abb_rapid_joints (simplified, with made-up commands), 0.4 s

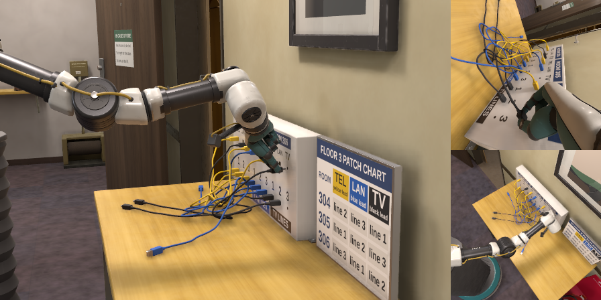R joints 48 44 46 68 -71 -105, 583 -583 170, 49 -28 -82, 49 87 0, 2, tips 15 34 124, 16 58 125, 6 45 63, -10 43 56, -22 42 51. Torso joints 444. Base. Camera -504 -1539 496, 68 71 -19, 72 -70 -2
MoveAbsJ [47.7,44.2,45.7,67.7,-71.3,-105.2], v10, fine, tool0;
g_MoveTo 1.9;
Set_thumb [14.5,34.4,123.7];
Set_index [16.0,57.9,125.3];
Set_middle [6.3,44.6,62.6];
Set_ring [-10.1,42.6,55.7];
Set_little [-22.0,41.7,50.6];
Set_torso [443.9];
Set_base [0.0,0.0,0.0];

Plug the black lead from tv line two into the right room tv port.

MoveAbsJ [54.4,42.8,36.4,65.3,-71.5,-110.7], v100, fine, tool0;
g_MoveTo 0.0;
Set_thumb [18.4,60.2,112.6];
Set_index [20.7,30.7,112.1];
Set_middle [6.3,44.1,62.8];
Set_ring [-10.6,42.1,56.0];
Set_little [-21.4,41.3,51.0];
